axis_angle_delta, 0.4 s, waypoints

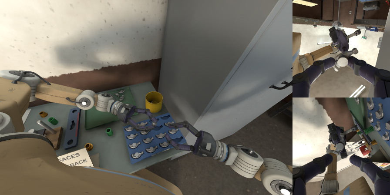R 292 26 969, 0 100 -3, -54 -2 -84, 27, tips 0 -22 146, 0 22 146. L 294 100 972, 0 -100 -5, 99 0 -13, 18, tips 0 17 146, 0 -17 146. Base. Head 25 47. Camera 95 34 1348, 62 28 -73, 42 -91 0

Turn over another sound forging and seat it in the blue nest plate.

right position: -0.1 0.4 0.1; rotation: 0.15 -0.99 0.01 1.2; gripper: 2.8; thumb: 0.0 0.0 0.0; index: 0.0 0.0 0.0
left position: -0.6 -1.4 0.2; rotation: -1.00 -0.09 0.00 3.2; gripper: 0.3; thumb: 0.0 -1.0 -0.4; index: 0.0 1.5 -0.5
base: 0.0 0.0 0.0
head: -0.2 0.0
